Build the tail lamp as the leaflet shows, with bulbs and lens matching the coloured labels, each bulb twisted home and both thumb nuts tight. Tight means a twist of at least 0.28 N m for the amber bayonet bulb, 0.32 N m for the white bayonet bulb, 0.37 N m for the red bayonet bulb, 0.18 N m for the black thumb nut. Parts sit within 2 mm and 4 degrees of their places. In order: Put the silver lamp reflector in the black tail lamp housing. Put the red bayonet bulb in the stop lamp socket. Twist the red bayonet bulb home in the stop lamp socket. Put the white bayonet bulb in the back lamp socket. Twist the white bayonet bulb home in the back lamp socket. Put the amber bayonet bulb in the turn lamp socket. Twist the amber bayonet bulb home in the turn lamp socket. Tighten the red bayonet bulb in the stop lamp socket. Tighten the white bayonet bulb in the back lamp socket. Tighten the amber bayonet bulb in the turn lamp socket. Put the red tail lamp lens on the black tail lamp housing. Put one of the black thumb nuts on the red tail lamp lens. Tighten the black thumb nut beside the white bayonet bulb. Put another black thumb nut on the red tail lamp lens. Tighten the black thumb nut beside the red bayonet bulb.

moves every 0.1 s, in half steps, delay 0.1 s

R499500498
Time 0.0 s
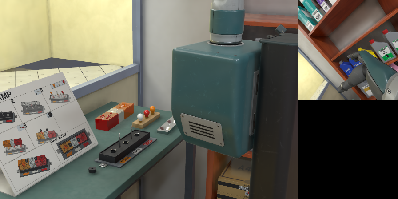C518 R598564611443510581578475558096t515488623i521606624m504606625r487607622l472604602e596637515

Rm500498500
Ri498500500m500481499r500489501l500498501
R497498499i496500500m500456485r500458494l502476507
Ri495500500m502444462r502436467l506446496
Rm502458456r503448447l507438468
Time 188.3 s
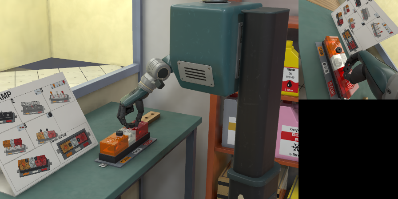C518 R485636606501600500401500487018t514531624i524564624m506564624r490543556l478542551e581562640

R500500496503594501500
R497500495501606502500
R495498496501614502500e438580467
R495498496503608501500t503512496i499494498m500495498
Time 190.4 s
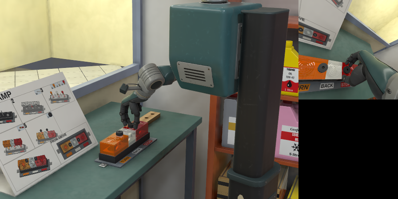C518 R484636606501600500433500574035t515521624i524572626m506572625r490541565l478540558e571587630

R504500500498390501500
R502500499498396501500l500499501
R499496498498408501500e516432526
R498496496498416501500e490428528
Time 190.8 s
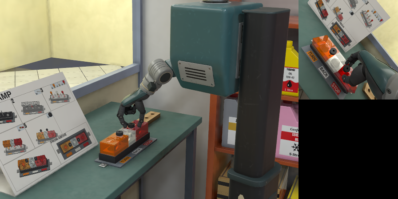C518 R485636607501600501400501505035t515521624i524572626m506572625r490540566l479539559e583572636

R498496496496424502500e470420529
R498496501499432503500e460428523
R496496502499438503500
R497498499498438501500
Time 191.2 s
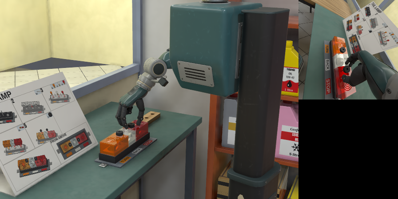C518 R485636607500600501412501452035t515521624i524572626m506572625r490540566l478539559e577557642

R498500496499432498500e461502502
R498498496500422500500
R497496495498416501500
R500500496499404498500e429516494
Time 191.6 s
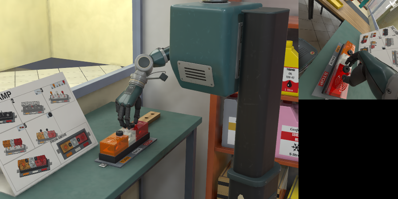C518 R484636607500600501449500414035t515521624i524572626m506572625r490540566l478539559e569556643

R499500498500390500500
R496498497500384500500e394506483
R498500496502382499500
R499500498502382499500e398496472
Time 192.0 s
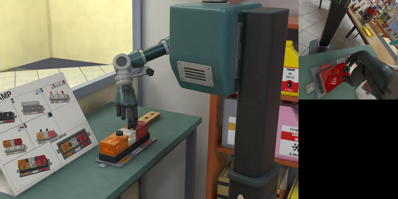C518 R484636606499600500527500404035t515521624i524572626m506572625r490540566l478539559e551559640

R500500500502382499500
R500500500502382499500e419484470
R502500499504382498500t500501501i500498500m501498500
R501500497504382498500t500506501i500492500m501493500
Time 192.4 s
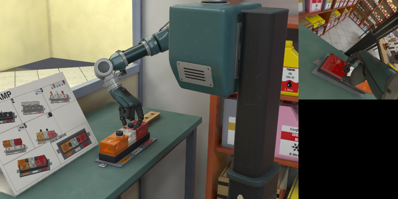C518 R484636606499600499592500460035t515521624i524571626m506572625r490540566l478539559e532557634

R501500497504384498500t500511500i500488500m500488500e455480478
R499500498503418501500t500512500i499494500m500495500
Rt500505500i499497500m500500499
R498500501503530501500t500502499i499495498m500496498
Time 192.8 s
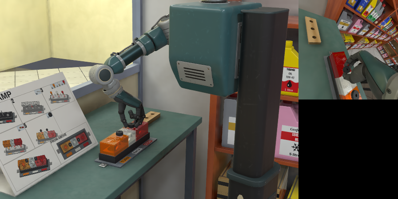C518 R484636606500600499596500527020t515529625i524565626m506565626r490540566l478539559e524553630

R498500501502586499500t500509496i499491497m500492497r500501498l501500498e520518508
R500500500500612500500t502516494i498488496m499487496r500500497
R499498498501618502500t503519494i498489497l501501497
R499498498501618502500t503517495i498489497r500500497e564514528
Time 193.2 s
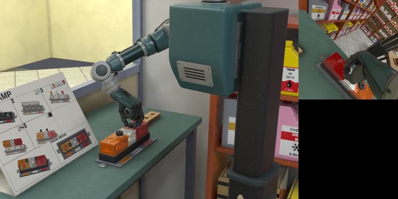C518 R484636606500600500594500466018t514531624i524562625m506564626r490540564l479539558e528556632

R499498498501618502500m500488495r500500497l501500497
R498498496501620502500r500500497l500500498e590508530
R499498498501620502500r500500497l500500498
R499498498501620502500t502518494r500500497l500500498e602494523
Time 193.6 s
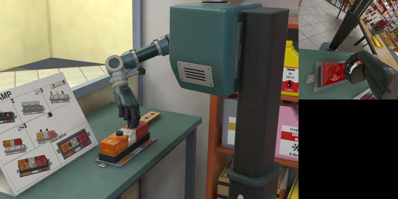C518 R485636606501600500533500406017t515531624i524562626m506564625r490540561l479540555e544559638

R499498498501618502500
R499498498502608504500m499489496r500501498l500501498
R499498498502596504500e573480507
R500498500501586502500
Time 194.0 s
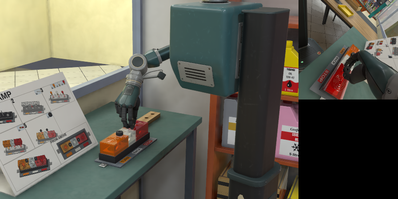C518 R485636606501600500453501412017t515530624i524562626m506563625r491540558l479540552e564558642

R500498500501576502500r499501499l500501499e539466505
R500498500503566501500e530480502
R502498499501560502500e537514494
R502498499501562502500r500501499e547544487
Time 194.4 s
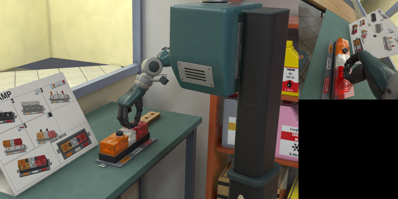C518 R485636606501600500414501449017t516530624i524562626m506563625r490541557l478541551e573552643

R503500496503566501500e548564480
R502500499503572501500e542578472
R503500501503576501500
R502500499503588501500
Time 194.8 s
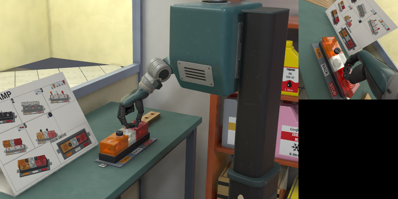C518 R485636606500600499400500497017t515531624i524562626m506563626r490542556l478541551e582565639

R502500499503600501500
R500500500502610499500
R497498499502614499500t500516495i498490497m500491496r500501500
R499498498504584498500t500507498i499496499m500496499
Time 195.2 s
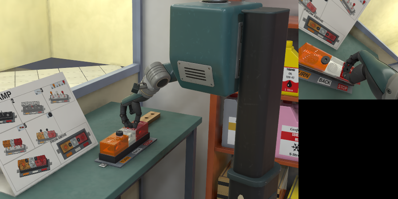C518 R484636606500600499425501567017t516530624i524562626m506563625r490542556l478541551e577580633

R501498497504538498500t500501500i500501500m500501500r500499500
R501498497t501500500i500502500m500502500r500499500
Rt501500500i500503500m500502500e496494505
Rt500499500i500503500m500503500
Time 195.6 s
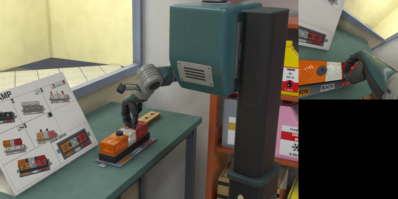C518 R484636606500600500447500585021t516528625i524564626m506564626r490542556l478541551e569589628

Rt500497500i500504500m500504500
Rt499492500i500508500m500507500r500500503l500500503
Rr500499504l500499503
Rt499497500i499504500r500499508l501497504
